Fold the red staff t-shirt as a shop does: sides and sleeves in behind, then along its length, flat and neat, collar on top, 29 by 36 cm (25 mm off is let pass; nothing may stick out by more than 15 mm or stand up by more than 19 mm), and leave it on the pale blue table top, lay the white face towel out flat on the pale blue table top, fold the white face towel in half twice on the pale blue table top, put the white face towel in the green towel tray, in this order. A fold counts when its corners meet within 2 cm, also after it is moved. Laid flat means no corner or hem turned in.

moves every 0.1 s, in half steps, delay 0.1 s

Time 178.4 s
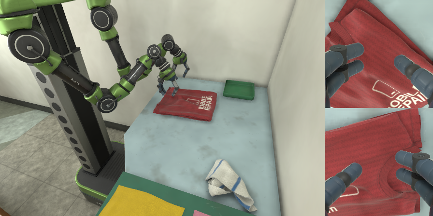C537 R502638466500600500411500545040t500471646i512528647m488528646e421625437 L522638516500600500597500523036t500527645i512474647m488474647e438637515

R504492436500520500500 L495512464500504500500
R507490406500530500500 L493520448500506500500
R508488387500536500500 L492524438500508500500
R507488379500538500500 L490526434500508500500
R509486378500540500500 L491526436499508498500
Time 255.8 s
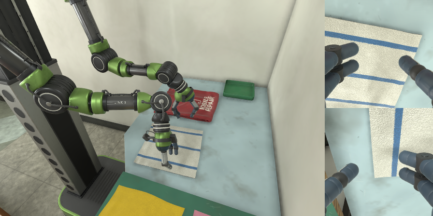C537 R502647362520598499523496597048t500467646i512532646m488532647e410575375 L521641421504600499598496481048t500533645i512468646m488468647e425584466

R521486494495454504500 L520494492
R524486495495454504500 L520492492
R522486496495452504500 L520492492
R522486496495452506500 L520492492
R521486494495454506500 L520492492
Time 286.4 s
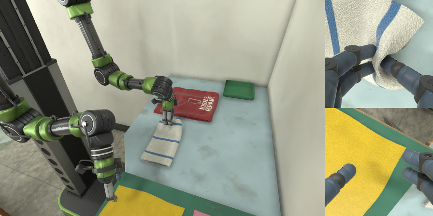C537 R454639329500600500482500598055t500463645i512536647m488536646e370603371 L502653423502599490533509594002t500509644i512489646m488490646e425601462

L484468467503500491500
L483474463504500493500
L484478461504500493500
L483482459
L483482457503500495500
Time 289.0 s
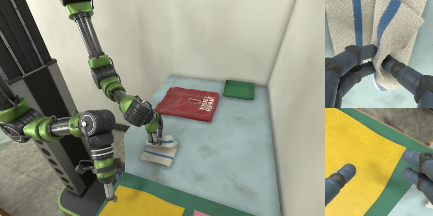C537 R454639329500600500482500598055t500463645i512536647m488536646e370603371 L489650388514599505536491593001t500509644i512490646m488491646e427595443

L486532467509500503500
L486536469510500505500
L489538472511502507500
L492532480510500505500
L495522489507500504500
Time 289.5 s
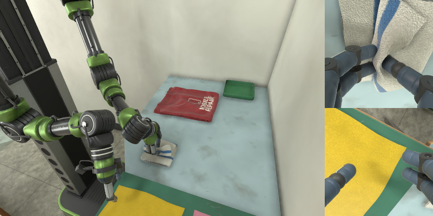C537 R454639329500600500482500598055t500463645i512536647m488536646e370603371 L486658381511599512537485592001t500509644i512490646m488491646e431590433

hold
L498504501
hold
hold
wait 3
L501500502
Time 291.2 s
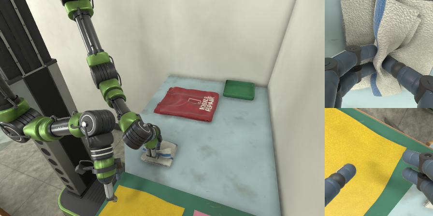C537 R454640329500600500482500598055t500463645i512536647m488536646e370603371 L486660381509598514537483591001t500509644i512490646m488491646e432587430

hold
hold
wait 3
R498498501 Lt500472482i500524488m500523488
R496498499 L499500502498500501500t500488492i500510495m500509495
R495498497 L499498502496500501500t500508500i500493500m500492500
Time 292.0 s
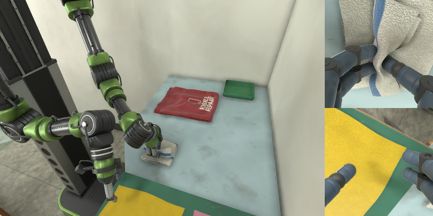C537 R454640329500600500482500598055t500463645i512536647m488536646e370603371 L487660382509598514537483591001t500509644i512490646m488491646e432588430

R493498496 L499498502494500502500t500514501i500487501m500486501
R492498494 L498496501495500504500t500516501i500485501m500485501
R492498494 L498496501495500504500t500511501m500489501
R492500494 L498494501494500502500t500504500i500496500m500496500
R493500496 L498494501494500502500i500501500
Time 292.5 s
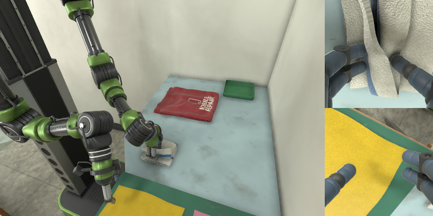C537 R453639328500600500482500598055t500463645i512536647m488536646e370603371 L486660382508599512537486592030t500525645i512477647m488477646e432589432

R493498496 Lt500495499i500504499m500504499
R495498497 L498496501496500501500t500488497i500510498m500510498
R495498497 L498498499496500501500t500482493i500514495m500515495
R495498497 L496498495496500501500t500486495i500511497m500511497
R493498496 L495496491496500501500t500495499i500505499m500505499
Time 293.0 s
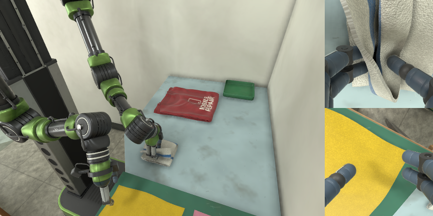C537 R452639326500600500482500598055t500463645i512536647m488536646e369603371 L486659381507599508537490592014t500515642i512484645m488484644e432590433

R492498494 L494494487494500502500t500503503i500500502m500499502
R492498494 L491494484492500502500t500504503i500498502m500498502
R492498494 L490494482492500502500t500504503
R491498492 L490496482492500502500m500499501
R489500493 L493496483492500502500t500502501i500499501m500499501
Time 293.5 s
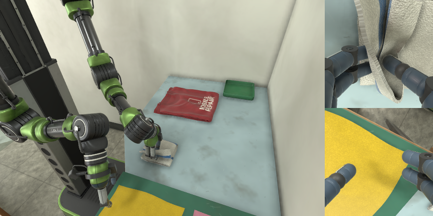C537 R450639325500600501482500598055t500463645i512536647m488536646e368603372 L485659378505600504537494593009t500513643i512487645m488487645e432589433

R492500494 L494496487
R493498496 L495496491494500502500t500501501i500499501
L496496495t500501501
R498498501
hold
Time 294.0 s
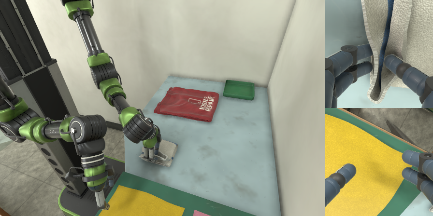C537 R449639323500600500482500598055t500463645i512536647m488536646e368603372 L484658375504600500537498593013t500515645i512485646m488486646e432589432

hold
hold
hold
R499498504
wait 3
Lt500501500m500499501
Lt500504500i500496500m500496501
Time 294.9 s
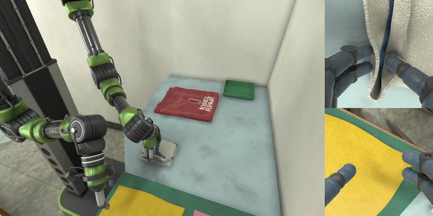C537 R449640324500600500482500598055t500463645i512536647m488536646e368603372 L484658375504600500537499593013t500516645i512485646m488486646e432589432

Lt500510501i500490501m500490501
Lt500514500i500486500m500486500
Li500488500m500488500
hold
hold
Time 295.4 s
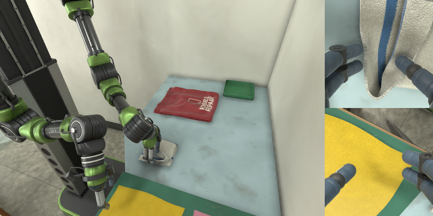C537 R449640324500600500482500598055t500463645i512536647m488536646e368603372 L484658375504600500537499593040t500529645i512472647m488472647e432589432

hold
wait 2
R498498501 L498498501
R497498497 L497496497498500501500
R494498495 L496494493496500501500
R491498492 L495492489494500502500
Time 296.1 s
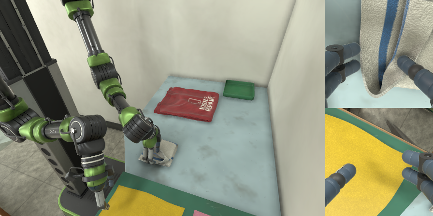C537 R449639323500600500482500598055t500463645i512536647m488536646e368603372 L484658374504600500537499593043t500531645i512470647m488470647e432589432

R491498490 L492492486494500500500
R490498488 L492488486494500500500
R491498490 L493486490493500498500
L496482495493500498500
R495500497 L498480499493502496500
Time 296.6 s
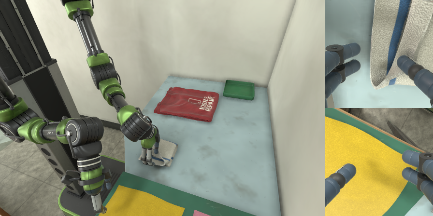C537 R447639321500600501482500598055t500463645i512536647m488536646e367603372 L482656371504600495537503593043t500531645i512470647m488470647e431589432

L499480502
L497478505494502495500
R499498502 L497478505494502495500
L497478505494502495500
L499478504496502495500
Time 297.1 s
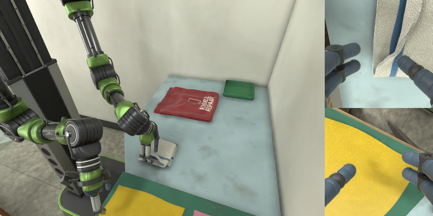C537 R447640320500600500482500598055t500463645i512536647m488536646e367603372 L482652371506599491539506592043t500531645i512470647m488470647e429591435

L499478504496502495500
L499478502494502495500
L499478504
L499480504495500497500
L499484504497500497500
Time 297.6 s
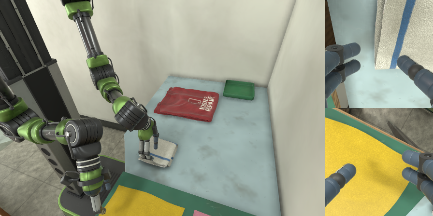C537 R447640320500600500482500598055t500463645i512536647m488536646e367603372 L482647372509599488540508591043t500531645i512470647m488470647e428593438

L499488504
hold
L499494502499500498500
hold
hold
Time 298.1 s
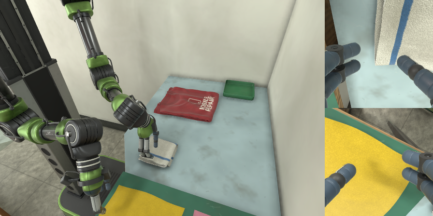C537 R447640320500600500482500598055t500463645i512536647m488536646e367603372 L482645372511599486540508591043t500531645i512470647m488470647e427593439

hold
R502498508500502500500 L501498510500502500500
R507498515500504500500 L503496522500504500500
R516500531500508500500 L506492542502508499500
R522500546500512500500 L510488562504512499500
R530500558498516501500 L515484583504514499500
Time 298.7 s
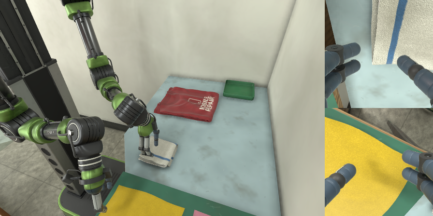C537 R448640322500600501484499599055t500463645i512536647m488536646e368603372 L483645375511599487542508590044t500531645i512470647m488470647e426595441

R535500567500518500500 L517482597506516498500
R538502572500520500500 L519482603506518498500
R539504574500522500500 L517482606506520498500
R542506575502522499500 L517484606506522500500
R542512575502522499500 L515484606508524500500
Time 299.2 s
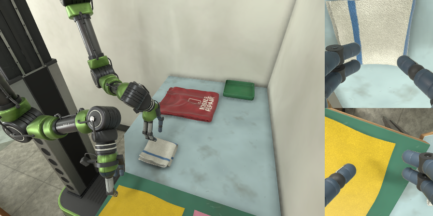C537 R456640335500600500497500600055t500463645i512536647m488536646e373603371 L487642393510599489553505585044t500531645i512470647m488470647e422600454

R544518577504522499500 L513486607509524502500
R544522577504524499500 L511488605509526503500
R546524576504524499500 L509488606508528506500
R548526575504526499500 L509488606510528505500
R548530575504526499500 L509488606510528505500
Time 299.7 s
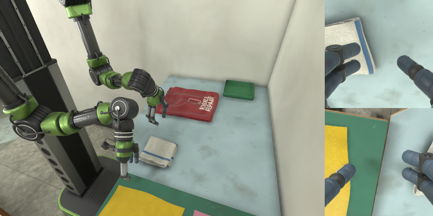C537 R465644351501600502514498599055t500463645i512536647m488536646e382602372 L490639415506600492567502574044t500531645i512470647m488470647e415603466

R546530576504524499500 L508490604510528505500
R542526571504522499500 L509490598508528506500
R538522564504520499500 L505492586507524504500
R529516548504516499500 L505492565507518502500
R518512532504510499500 L503494543505512503500
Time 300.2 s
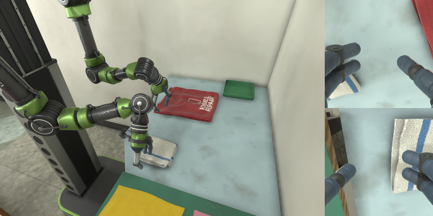C537 R475650366502600503531496595055t500463645i512536647m488536646e393599375 L492637437500600498581501559044t500531645i512470647m488470647e408603474

R509506516502506499500 L501496523
L498498509
hold
hold
hold
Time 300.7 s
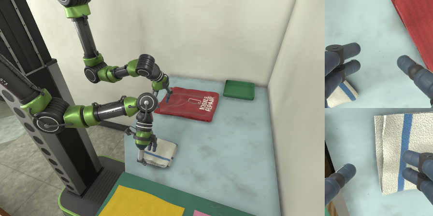C537 R478652370502600505536495593055t500463645i512536647m488536646e397598376 L493636442499600500584501555044t500531645i512470647m488470647e407603475

hold
R498498499
L498498499
hold
R498500499
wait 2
R492502500
R485506500498500501500
R477512501
R471518502496500501500
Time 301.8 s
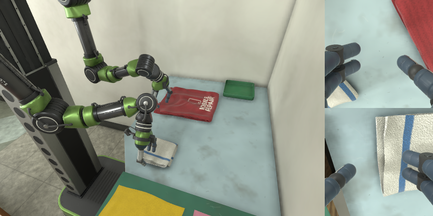C537 R477652370502600504536495593055t500463645i512536647m488536646e396598376 L493636442499600500584501555044t500531645i512470647m488470647e407603475

R465522502494500502500
R465522502494500502500
R469518501494500502500
R475514501
R486510502
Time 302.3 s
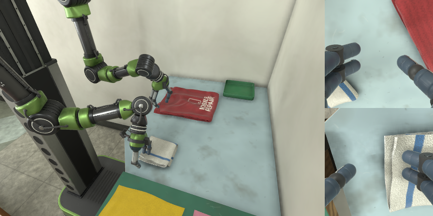C537 R471657370501600501536499593055t500463645i512536647m488536646e391600376 L493636442499600500584501555044t500531645i512470647m488470647e407603475

R492510500
R496512501
R498514501
R498516501
R498516499
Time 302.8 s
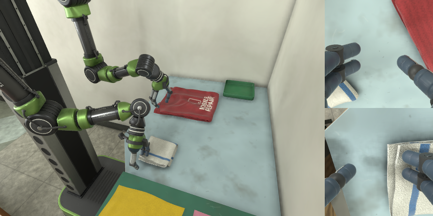C537 R469659370501600500536500593055t500463645i512536647m488536646e389600376 L493636442499600500584501555044t500531645i512470647m488470647e407603475

R498514499
R498510499
R498506501
R498504501
Ri500501500m500501500
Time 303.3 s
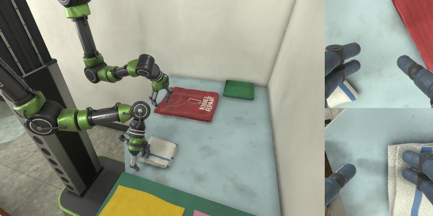C537 R469662370501600500536500593055t500463645i512535647m488535646e389600376 L493636442499600500584501555044t500531645i512470647m488470647e407603475

hold
hold
R498494499 L497500497t500504500i500496500m500496500
R498484499498498499500 L498502492500498500500
R495464497497496497500m500501501 L497506484498494501500
R495448497496494495500i500501500 L499508475496490501500
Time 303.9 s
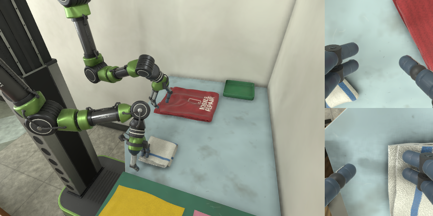C537 R469661370501600500535500594056t500463645i512536647m488536646e389600376 L493637442499600500583501555049t500534645i512467647m488467647e407603475

R493432490498490492500 L497514461495484504500
R490428482498486492500m500499500 L496520447493478506500
R486438467496480495500i500499500 L498526432490472507500
R483454459498476499500 L497530421490468509500
R481468451499474502500 L498532417488466510500
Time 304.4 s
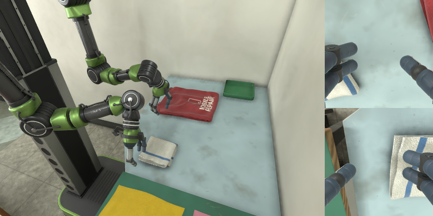C537 R467648367506600498526500597056t500463645i512536647m488536647e384601375 L492641432496600495575506566051t500535645i512466647m488467647e412603472

R479474450501474504500 L498532417488466510500
R478478448501474504500 L496532418488466510500
R478480448499474504500 L496532418488466510500
R478480448499472504500 L496532418488466510500
R479480450499474504500 L497532420488466508500
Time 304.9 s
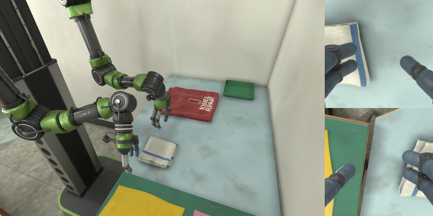C537 R463643356503600500507500600056t500463645i512536647m488536647e378602373 L492648414491599485555517582051t500535645i512466647m488467647e421602464

R479482452501476504500 L498528425490468507500
R483484459501478502500 L497524434492472507500
R486488469499482502500 L498518451493480506500
R490492480 L498512465495486504500
R495494489498494501500
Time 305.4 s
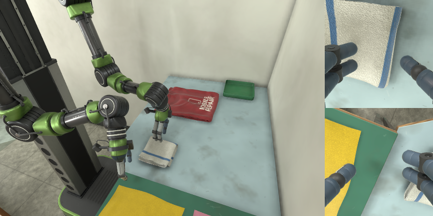C537 R460640347500600500491500600056t500463645i512536647m488536647e374603372 L491653399490597478537525590051t500535645i512466647m488467647e427599456

R497496497500498500500 L498502494
hold
L498500501498500501500
hold
hold
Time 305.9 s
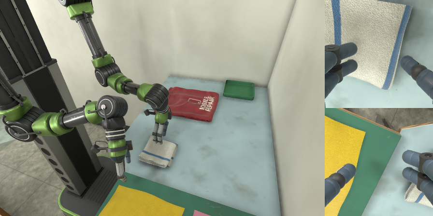C537 R459639346500600500489500599056t500463645i512536647m488536647e374603372 L491654398490597476534526590051t500535645i512466647m488467647e428598455

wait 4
R499500502
hold
hold
L499504502502500499500
L498508501504500499500
R498498501 L498516501506502498500
L498520499505502496500
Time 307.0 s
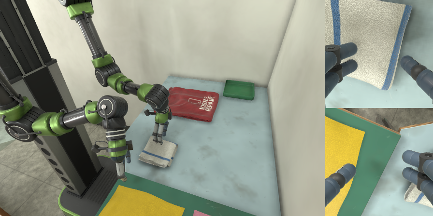C537 R459640346500600500489500599056t500463645i512536647m488536647e374603372 L491655398490597477534525590051t500535645i512466647m488467647e428598455

L498524499507504496500
L496524499507504496500
L498522499507502496500
L498518501
L498512501
